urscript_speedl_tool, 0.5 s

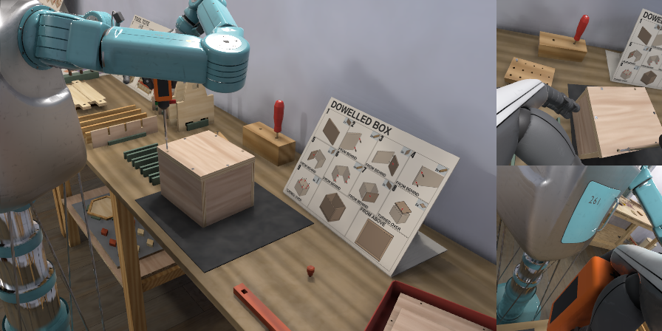R -208 400 1146, -6 98 -18, -100 -5 3, 33, tips -1 21 122, 22 67 124, 5 72 127. L -276 452 1268, 28 52 -81, -65 -51 -56, 96, tips 16 13 123, 21 -104 125, 4 -106 126. Base. Camera 739, 1 48 88, 100 -1 0

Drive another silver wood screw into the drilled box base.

speedl(in_tool([-0.008, -0.003, 0.042, 0.00, -0.01, 0.00]), a=5) # right
rq_move(206) # right
set_thumb([0.000, 0.000, 0.000]) # right
set_index([0.000, 0.000, 0.000]) # right
set_middle([0.000, 0.000, 0.000]) # right
speedl(in_tool([0.000, 0.000, 0.000, 0.00, 0.00, 0.00]), a=5) # left
rq_move(0) # left
set_thumb([0.000, 0.000, 0.000]) # left
set_index([0.000, 0.000, 0.000]) # left
set_middle([0.000, 0.000, 0.000]) # left
set_base([0.000, 0.000, 0.000])
